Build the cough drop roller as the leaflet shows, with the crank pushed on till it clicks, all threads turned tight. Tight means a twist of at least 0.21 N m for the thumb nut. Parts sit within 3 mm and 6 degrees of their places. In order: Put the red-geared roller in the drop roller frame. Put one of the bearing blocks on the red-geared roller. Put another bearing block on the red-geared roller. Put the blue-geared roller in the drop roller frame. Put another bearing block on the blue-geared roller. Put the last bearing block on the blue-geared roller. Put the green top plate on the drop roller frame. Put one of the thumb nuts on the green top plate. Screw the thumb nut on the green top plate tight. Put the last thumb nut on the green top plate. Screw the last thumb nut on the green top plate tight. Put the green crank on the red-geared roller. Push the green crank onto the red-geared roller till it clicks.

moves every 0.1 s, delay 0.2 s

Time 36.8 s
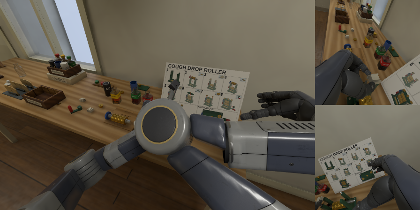C538 R561559326444557560573500568096t515488623i521606624m504606625r487607622l472604602e500548296 L497599372530562573593499463008t516469624i516437625m506455563r490457556l478458551e443605306

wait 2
Lt502482494
L499499500
L499500500
L499500499
hold
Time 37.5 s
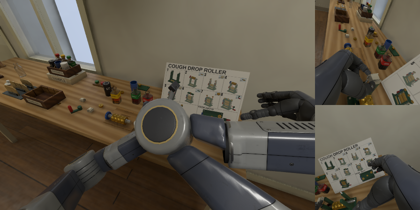C538 R561559326444557560573500568096t515488623i521606624m504606625r487607622l472604602e500548296 L497599372530562573593499462008t516469624i516437625m506455563r490457555l478458551e442605306

hold
L500499499
L500500498
L500501497501500501500
L500501497
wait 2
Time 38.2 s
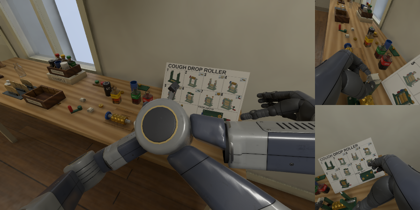C538 R561559326444557560573500568096t515488623i521606624m504606625r487607622l472604602e500548296 L497600372530561573593500462008t516469624i516437625m506455563r490457555l478458551e442606306

L500501499
L501502499
L500504499
L500506498e497501499
L500509498
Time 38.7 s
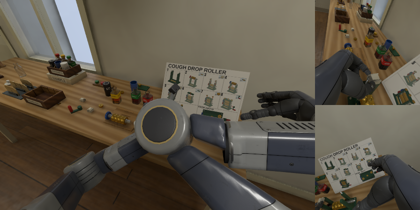C538 R561559326444557560573500568096t515488623i521606624m504606625r487607622l472604602e500548296 L497601372530561573593500462008t516469624i516437625m506455563r490457555l478458551e442606305

L500512499
L499517499
L499521499
L499522499
L499519499500500501500
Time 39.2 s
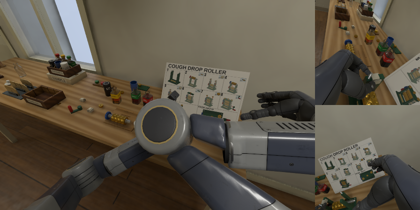C538 R561559326444557560573500568096t515488623i521606624m504606625r487607622l472604602e500548296 L497609372530561573593500462008t516469624i516437625m506455563r490457555l478458551e440610302

L499516499500500502500e497504497
L500513499501500502500e497502498
L499508499
L499505499
L499503499
